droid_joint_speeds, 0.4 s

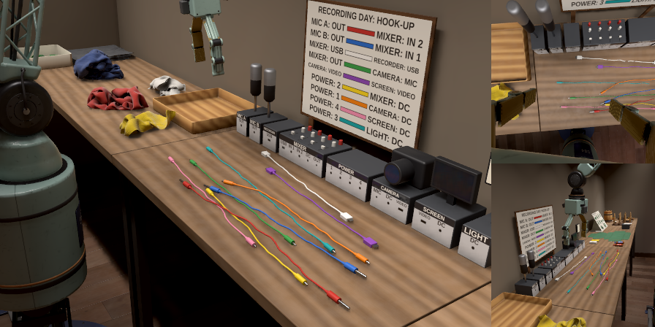R joints -15 8 123 -2 42 17, 568 135 304, 10 0 -99, 0 -100 0, 176. Torso joints 97. Base. Camera 106 -1404 686, 33 86 -40, 94 -35 1

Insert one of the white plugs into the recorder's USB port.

[0.00, 0.00, 0.00, 0.00, 0.00, 0.00, 0.00, -0.087, 0.000, 0.000, 0.000]
